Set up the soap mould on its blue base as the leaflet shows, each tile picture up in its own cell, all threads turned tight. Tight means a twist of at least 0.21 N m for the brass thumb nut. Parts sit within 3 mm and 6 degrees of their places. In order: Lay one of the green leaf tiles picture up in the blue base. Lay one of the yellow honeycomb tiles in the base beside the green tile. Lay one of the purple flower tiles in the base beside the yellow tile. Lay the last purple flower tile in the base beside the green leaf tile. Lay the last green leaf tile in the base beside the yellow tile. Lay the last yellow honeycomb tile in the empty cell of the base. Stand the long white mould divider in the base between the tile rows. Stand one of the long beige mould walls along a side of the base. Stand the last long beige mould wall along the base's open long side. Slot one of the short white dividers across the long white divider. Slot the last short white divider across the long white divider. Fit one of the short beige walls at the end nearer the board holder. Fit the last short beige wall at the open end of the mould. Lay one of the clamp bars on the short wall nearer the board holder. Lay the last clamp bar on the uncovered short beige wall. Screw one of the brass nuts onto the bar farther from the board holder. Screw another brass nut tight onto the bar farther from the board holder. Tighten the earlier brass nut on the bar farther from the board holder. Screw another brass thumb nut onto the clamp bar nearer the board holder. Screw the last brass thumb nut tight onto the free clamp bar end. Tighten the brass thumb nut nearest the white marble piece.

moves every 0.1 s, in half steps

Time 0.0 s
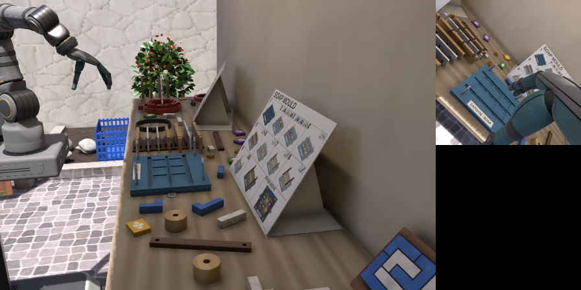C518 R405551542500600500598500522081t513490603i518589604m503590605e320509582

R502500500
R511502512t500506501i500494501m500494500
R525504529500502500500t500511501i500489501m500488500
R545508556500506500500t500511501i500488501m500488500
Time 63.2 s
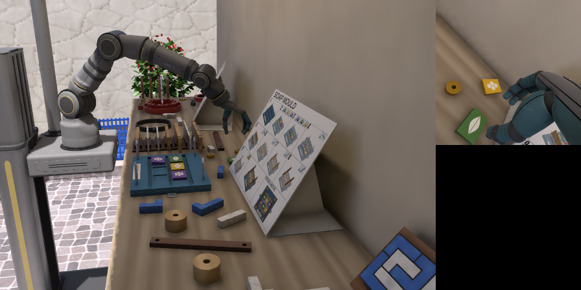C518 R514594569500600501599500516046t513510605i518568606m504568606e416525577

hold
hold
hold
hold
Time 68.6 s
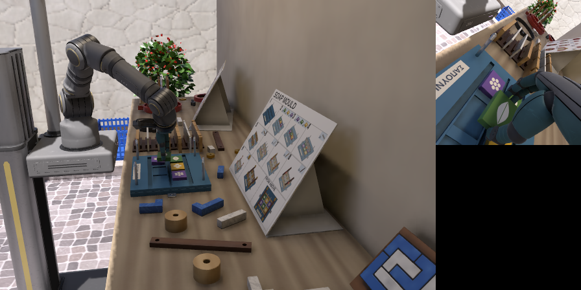C518 R456605540501600500489500599049t512508605i518570605m503570606e400527551

R477538491498484502500
R493532495
R498516500500498500500
R500502500
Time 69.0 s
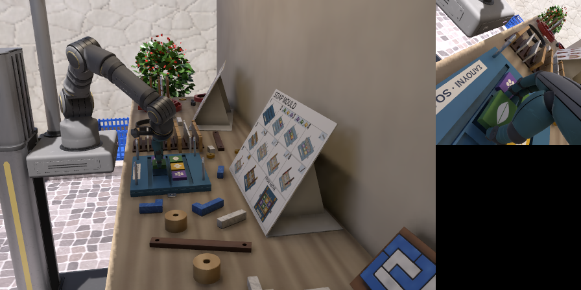C518 R453610539500600500482500598049t512508605i518570605m503570606e401529550

hold
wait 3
R502500502
hold
hold
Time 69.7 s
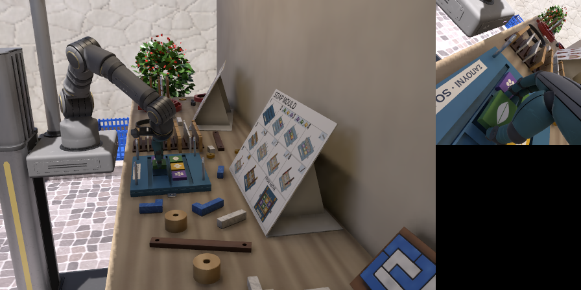C518 R453610539501600500482500598049t512508605i518570605m503570606e401529550

hold
R500500502500500498500
R500500502502502498500
R500502502501502496500
R502504502
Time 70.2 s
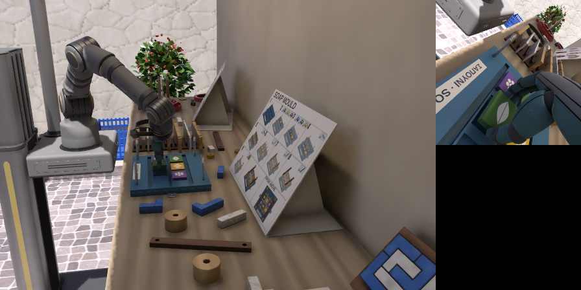C518 R453611539502600500483500599049t512508605i518570605m503570606e400529550

R502508502
R502510502
R500512500
R500512500
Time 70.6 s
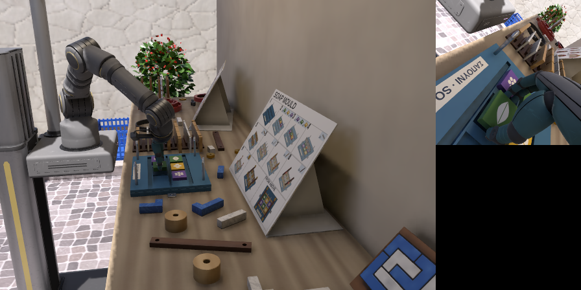C518 R454612539503600500483500599049t512508605i518570605m503570606e400529549

R500510500
R500510500
R500510500
R500508502
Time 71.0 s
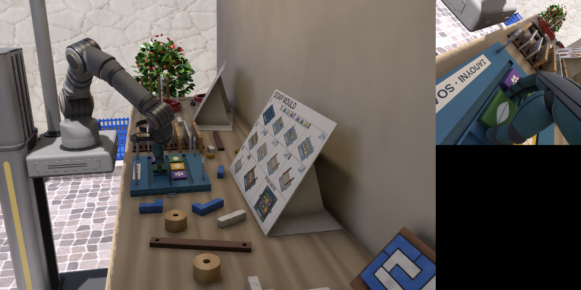C518 R453614539503600500483500599049t513508605i518570605m503570605e401530549

hold
R502500502
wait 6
R502500502t501516498i499491499m501494499
hold
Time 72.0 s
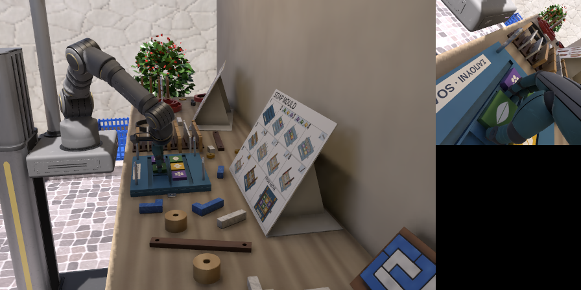C518 R453614539503600500483500599049t513508605i518570605m504570605e401530549

R502502502
R502504502m500494499
hold
Rt500519498i499490499
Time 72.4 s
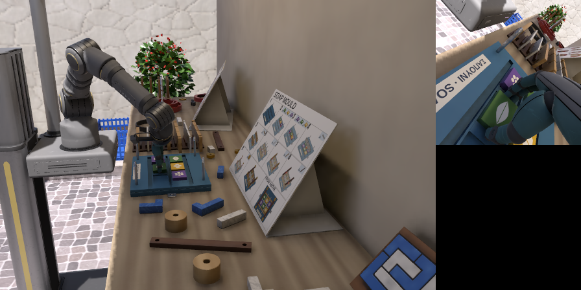C518 R453614539503600501483500599049t513508604i518569605m504570605e401530549

R502504502
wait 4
R500502500
R500504500
hold
R500506500
R502508502
Rt500517498i500491499
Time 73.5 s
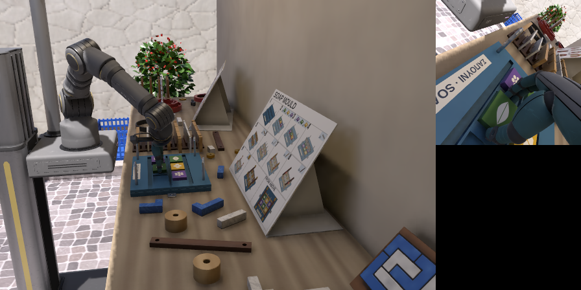C518 R453614539503600501483500599049t513508604i517569605m504570605e401530548

R502500500500500500500
hold
hold
R500500502
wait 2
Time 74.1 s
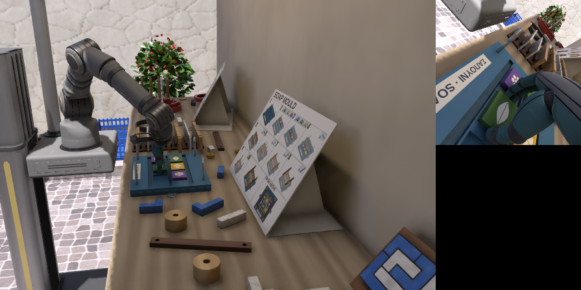C518 R453614539503600501483500599049t513508604i518569605m504570605e401530548

R500500502498500500500t501514499i499493500m500495500
Rt500505500i500497500m500498500
Rt500499500i500501500m500501500
Rt500499500i500501500
Rt500499500i500502500m500503500
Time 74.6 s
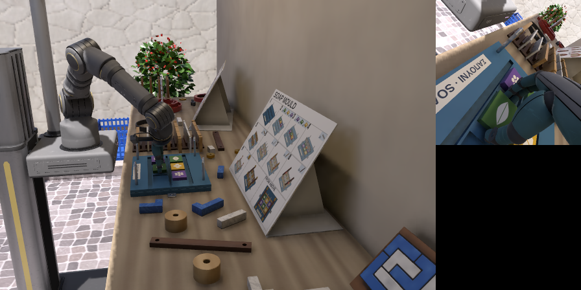C518 R453614539503600500483500599052t513506604i518571605m504570605e401530549

Rt500498500i500503500m500504500
Rt500498500m500505500
Rm500505500
R500500502m500506500
R500490502498500502500
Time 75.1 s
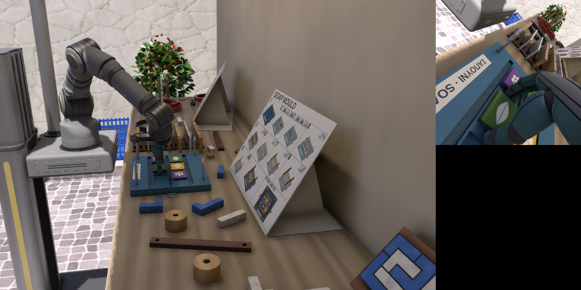C518 R453614539503600500483500599056t513504605i518573605m504571605e401530549

R501480504499500504500m500506500
R498476517497500505500m501506500
R492484528499500504500
R488496537
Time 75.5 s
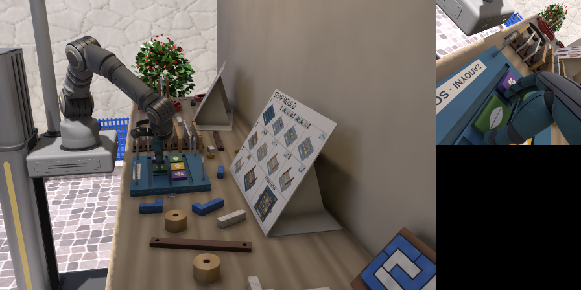C518 R453611541501600499484501599055t513504605i518571605m504571604e400528551

R488506537
R490508531i501508500m500511502
R493508524i501514500m500516502
Ri501519500m500521503
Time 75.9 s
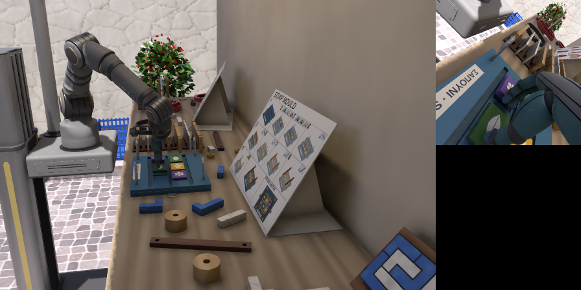C518 R452611543500600499484501599044t513504605i517560604m504561603e399526552

Ri502522500m500524503
Ri502525499m500527502
Ri502527498m500529501
Ri502529498m501531501
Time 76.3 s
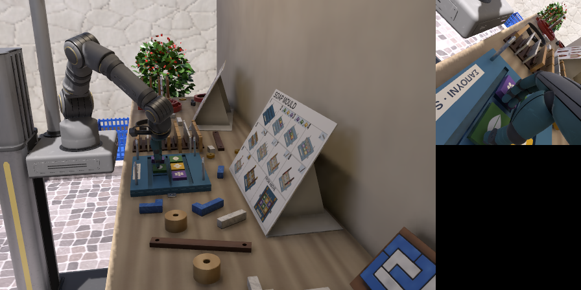C518 R452611543500600499484501599046t513504605i517561605m504563604e399526552

R498504521i502531497m501533500
Ri502533496m501535499
R497504525i502534495m500536498
R497504525i502535493m500537497
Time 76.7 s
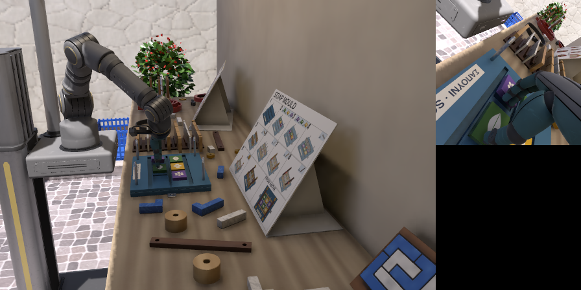C518 R452610542501600499485501599049t513504605i517565606m504566604e399526552

R500504527i503536492m500538496
R502506526i503536491m500539495
R504508528i503536491m500539495
R506508529i503535490m500538494
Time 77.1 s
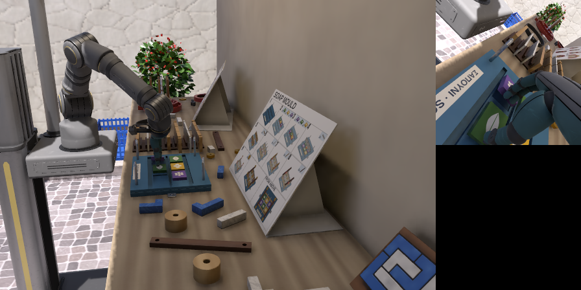C518 R452609542501600499485501599054t513504605i518570605m504571604e399526552

R508508529i502534490
R508508529
R503500505500500500500
R501504506i500528491m499531495
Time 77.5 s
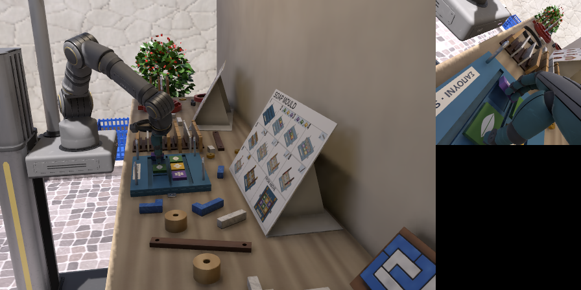C518 R453607542500600501484499599063t513503604i519579604m505579604e399526552

Ri500525492m499527496
Ri499516495m498517498
Ri499511497m499514499
Ri499508498m498511500
